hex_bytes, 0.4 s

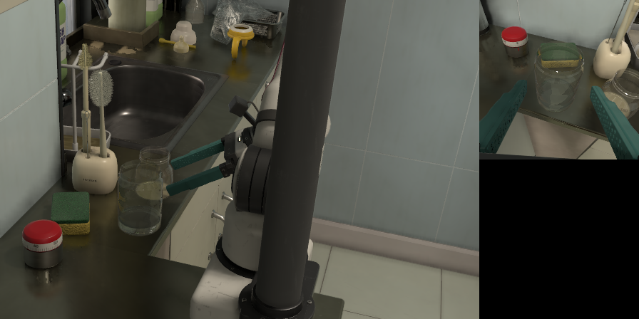R -58 619 1087, -88 48 0, 0 0 100, 80. Camera 728, 4 47 88, 100 -8 0

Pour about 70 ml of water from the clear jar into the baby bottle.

7D480B80880E8257F2000
